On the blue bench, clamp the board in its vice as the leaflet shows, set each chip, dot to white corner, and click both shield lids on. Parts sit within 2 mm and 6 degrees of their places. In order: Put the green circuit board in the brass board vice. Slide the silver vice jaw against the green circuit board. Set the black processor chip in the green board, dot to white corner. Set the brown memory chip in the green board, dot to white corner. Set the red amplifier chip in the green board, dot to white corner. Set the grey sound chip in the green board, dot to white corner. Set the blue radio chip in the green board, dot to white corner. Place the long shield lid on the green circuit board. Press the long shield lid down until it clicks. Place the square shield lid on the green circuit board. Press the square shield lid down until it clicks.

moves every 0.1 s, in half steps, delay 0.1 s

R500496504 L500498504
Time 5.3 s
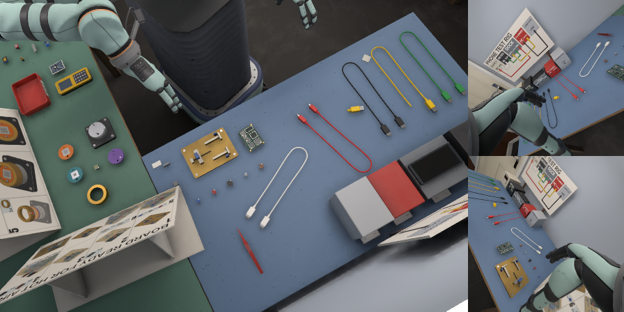C573 R441685344500600500570500428080t513490603i518589604m503589605e351645373 L517692397500600500430500571081t513510603i518411604m503410605e552653469

B502498494
B509493481
B516487464
B522482449
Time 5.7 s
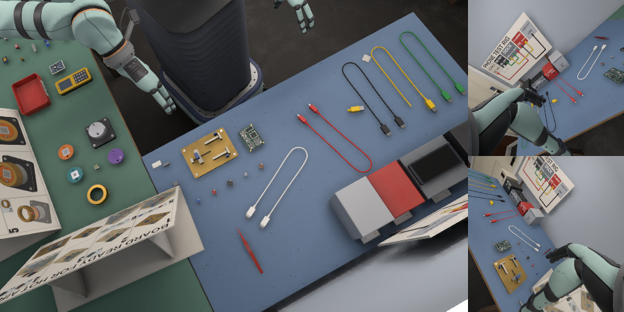C573 R436684342500600500567500426080t513490603i518589604m503589605e349645372 L514692392499600500433500574081t513510603i518411604m503410605e552653464

B525478441
B526478440
B524480446
B519484457
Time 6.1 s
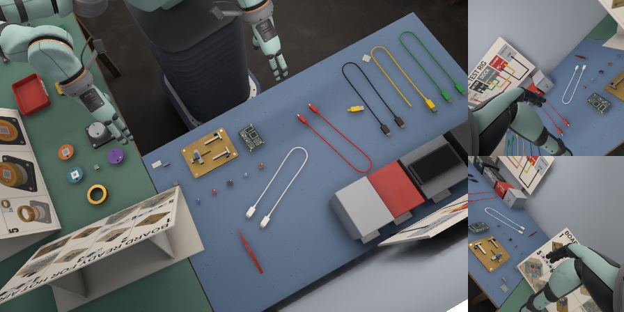C573 R413686326500600501553501415080t513490603i518589604m503589605e333645374 L498693362500600501447499585081t513510603i518411604m503410605e549653430

R501492512 B511491474
hold
L505494510
hold
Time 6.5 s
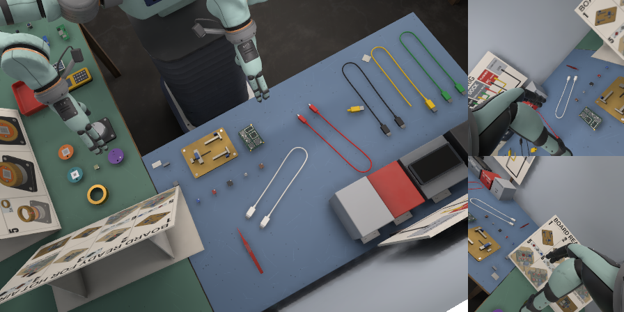C573 R403685323500600501547500412080t513490603i518589604m503589605e325645376 L491692354500600500453499588081t513510603i518411604m503410605e545652413

hold
hold
hold
hold
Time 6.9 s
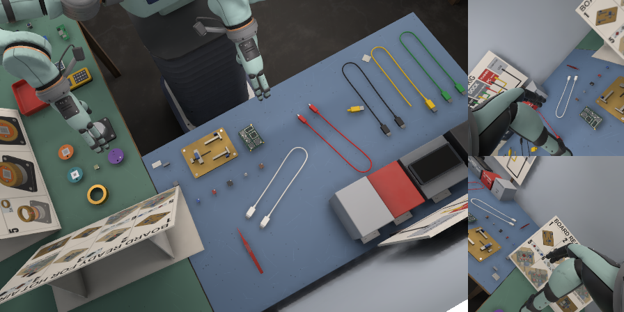C573 R404685323500600501547501412080t513490603i518589604m503589605e325645376 L491692354500600501453499588081t513510603i518411604m503410605e545653413

hold
hold
Rm500497500
Ri498500500m500480498
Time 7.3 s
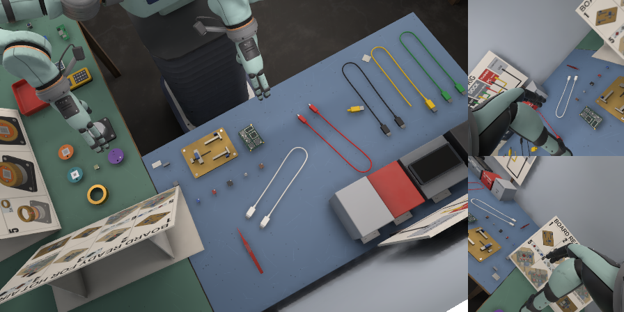C573 R404685323500600500547500412080t513490603i518589604m503589605e325645376 L491692354500600500453500588081t513510603i518411604m503410605e545652413

Ri496500500m500457483
Ri495500500m502452463
Rm502468462
Rm502487475
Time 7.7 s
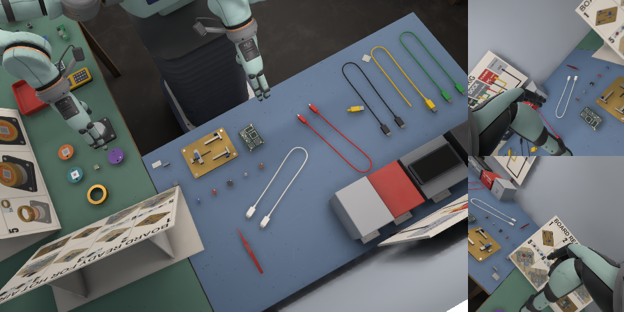C573 R404685323500600501547500412063t513490603i514589604m504542582e325645376 L491692354500600500453499588081t513510603i518411604m503410605e545653413

hold
Rm500499495
hold
L509498505
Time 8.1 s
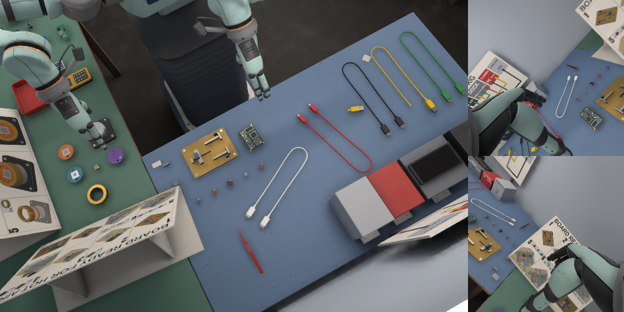C573 R404685323500600501547500412060t513490603i513587604m505536564e325645376 L491692354500600500453499588081t513510603i518411604m503410605e545653413

L519498510
L540498520
L561498528
L580496535
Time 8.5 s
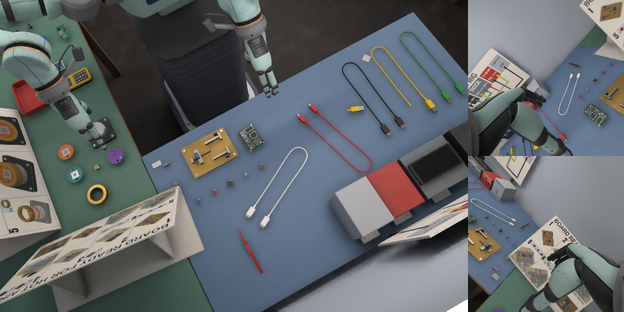C573 R404685323500600501547500412060t513490603i513587604m505536562e325645376 L497692356500600500453500588081t513510603i518411604m503410605e549653417

L590496542
L595496545e548524588
L597496545
L598496543
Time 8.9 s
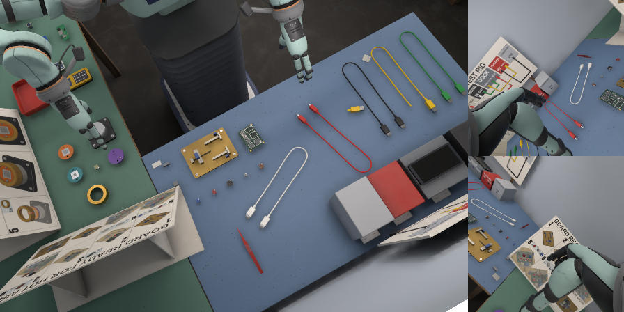C573 R404685323500600501547500412060t513490603i513587604m505536562e325645376 L517692365499600500453500588081t513510603i518411604m503410605e560657435

L598496541
L596498541
L594500543
L586514538
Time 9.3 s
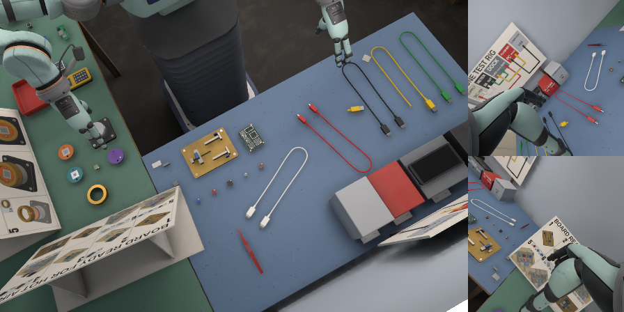C573 R404685323500600501547500412060t513490603i513587604m505536562e325645376 L539692374499600500453499588081t513510603i518411604m503410605e566660457

L575530533
L552542523
L531548513
L515542507
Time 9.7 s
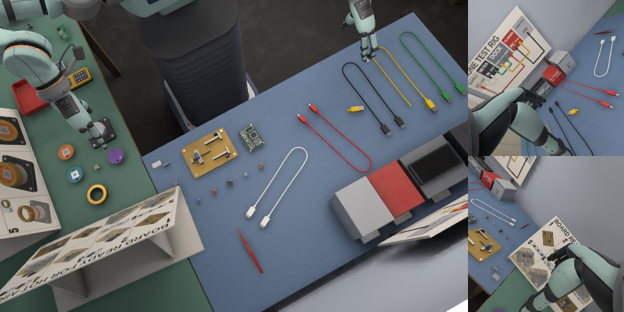C573 R404685323500600500547500412060t513490603i513587604m505536562e325645376 L554700380499600500453499588081t513510603i518411604m503410605e565660472

L502530504
L498514502
hold
hold
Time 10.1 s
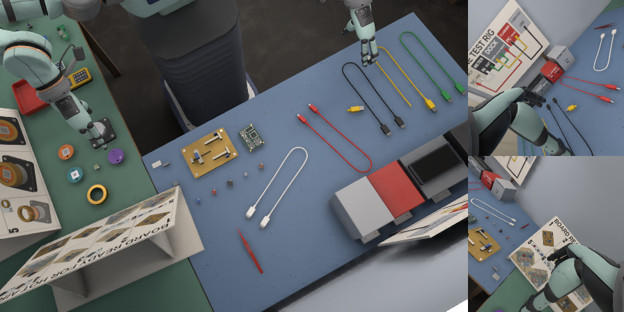C573 R404685323500600501547500412060t513490603i513587604m505536562e325645376 L555706381500600500453499588081t513510603i518411604m503410605e565662473

hold
hold
hold
L498494502
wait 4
R504498498498498498500
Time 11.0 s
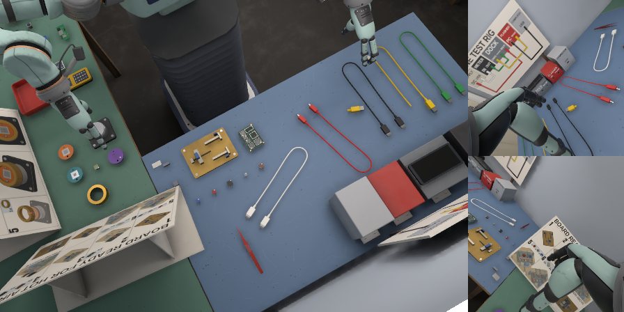C573 R404685323500600501547500412060t513490603i513587604m505536562e325645376 L555706381500600500453499588081t513510603i518411604m503410605e565662473

R513498493497494494500
R527498485495490490500
R538500476491486487500
R550500471486482483500
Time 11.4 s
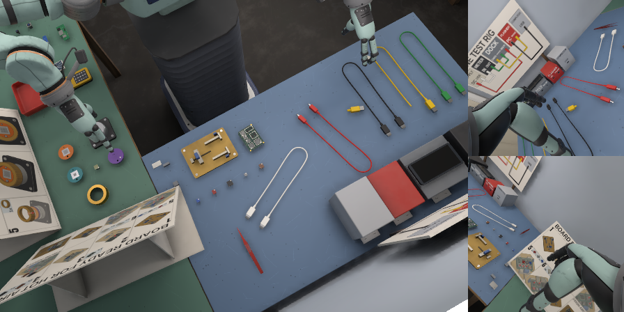C573 R409685320505600498552495415060t513490603i513587604m505536562e326646373 L555706381500600500453500588081t513510603i518411604m503410605e565662473

R563498468482476480500
R575498469478470476500
R588498472473464474500e526522451
R598496475469458473500e535520446
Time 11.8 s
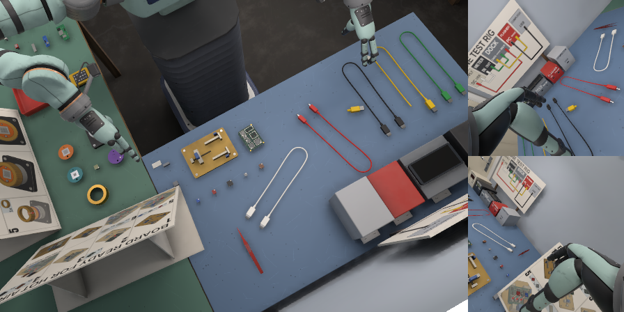C573 R424686312522597487566475429060t513489603i513587604m505536562e330651364 L555706381500600500453499588081t513510603i518411604m503410605e565662473

R609492484461452472500e543526442
R618488495451446470500e552528439
R625476506437440474500e566528435
R626464520422434477500e571526439
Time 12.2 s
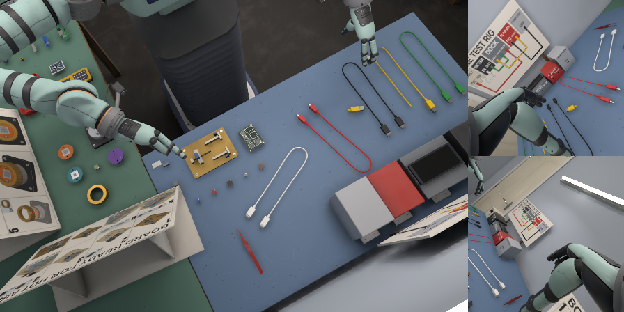C573 R450683309548583472578444470060t513489603i513587604m505536562e339656352 L555706381500600500453499588081t513510603i518411604m503410605e565662473

R622458535410432478500
R616464555402430481500e588514450 Le502504500
R610478578396426484500
R600500599394420488500
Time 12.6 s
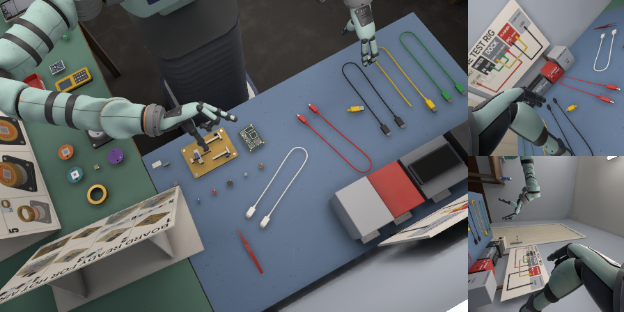C573 R478675317577548459563443552060t513489603i513587604m505536562e356659340 L555706381500600500453500588081t513510603i518411604m503410605e565662473

R585524613395414490500
R565550616399410495500
R547574610402408501500
R525590594406408507500e614484499
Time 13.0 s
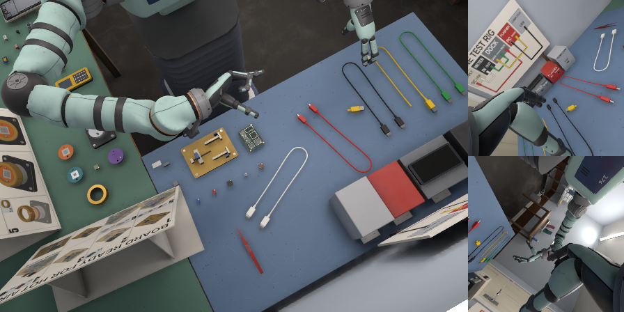C573 R496682343598521493506505600060t513489603i513587604m505536562e379658333 L555706381500600500453499588081t513510603i518411604m503410605e565662473

R505598574413408514500e607484508
R490598547418410522500e606478518
R480592520422416529500e605476526
R474576496427424535500e598476533
